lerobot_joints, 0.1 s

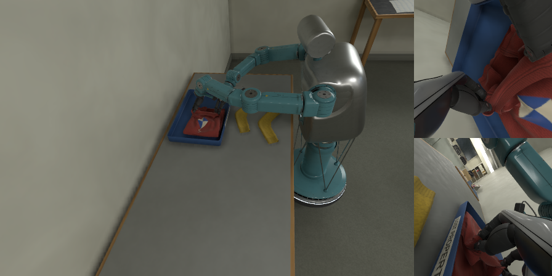R joints 93 16 -84 81 82 -26 -20, 620 112 62, 34 37 -87, 15 89 44, 0, tips 15 37 125, 22 51 126, 5 47 125. L joints 105 6 -85 36 82 -62 -61, 764 111 61, 42 42 -80, -20 91 37, 0, tips 16 -39 125, 22 -54 126, 5 -49 127. Torso joints 161. Base. Camera 326 1142 962, 25 -65 -72, -96 -23 -12
{"right_j1.pos": 93.0, "right_j2.pos": 16.0, "right_j3.pos": -84.2, "right_j4.pos": 81.2, "right_j5.pos": 81.6, "right_j6.pos": -25.9, "right_j7.pos": -20.1, "right_grip.pos": 0, "right_thumb_x.pos": 15.0, "right_thumb_y.pos": 37.4, "right_thumb_z.pos": 125.0, "right_index_x.pos": 21.9, "right_index_y.pos": 50.8, "right_index_z.pos": 125.8, "right_middle_x.pos": 5.1, "right_middle_y.pos": 47.3, "right_middle_z.pos": 125.0, "left_j1.pos": 104.7, "left_j2.pos": 5.7, "left_j3.pos": -84.8, "left_j4.pos": 36.5, "left_j5.pos": 81.9, "left_j6.pos": -62.2, "left_j7.pos": -61.5, "left_grip.pos": 0, "left_thumb_x.pos": 15.7, "left_thumb_y.pos": -39.2, "left_thumb_z.pos": 125.2, "left_index_x.pos": 21.6, "left_index_y.pos": -53.5, "left_index_z.pos": 125.7, "left_middle_x.pos": 4.8, "left_middle_y.pos": -49.3, "left_middle_z.pos": 126.6, "t1.pos": 161.1, "forward.pos": 0.0, "left.pos": 0.0, "turn_left.pos": 0.0}

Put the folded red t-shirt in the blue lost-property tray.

{"right_j1.pos": 90.7, "right_j2.pos": 17.6, "right_j3.pos": -83.7, "right_j4.pos": 82.0, "right_j5.pos": 83.0, "right_j6.pos": -23.8, "right_j7.pos": -23.1, "right_grip.pos": 0, "right_thumb_x.pos": 20.1, "right_thumb_y.pos": 75.1, "right_thumb_z.pos": 105.7, "right_index_x.pos": 17.7, "right_index_y.pos": 25.1, "right_index_z.pos": 112.5, "right_middle_x.pos": 5.3, "right_middle_y.pos": 35.6, "right_middle_z.pos": 118.0, "left_j1.pos": 104.3, "left_j2.pos": 2.2, "left_j3.pos": -85.9, "left_j4.pos": 32.5, "left_j5.pos": 80.6, "left_j6.pos": -62.3, "left_j7.pos": -62.0, "left_grip.pos": 0, "left_thumb_x.pos": 19.2, "left_thumb_y.pos": -76.5, "left_thumb_z.pos": 106.3, "left_index_x.pos": 19.0, "left_index_y.pos": -30.2, "left_index_z.pos": 113.9, "left_middle_x.pos": 4.9, "left_middle_y.pos": -35.0, "left_middle_z.pos": 118.6, "t1.pos": 161.1, "forward.pos": 0.0, "left.pos": 0.1, "turn_left.pos": 0.0}
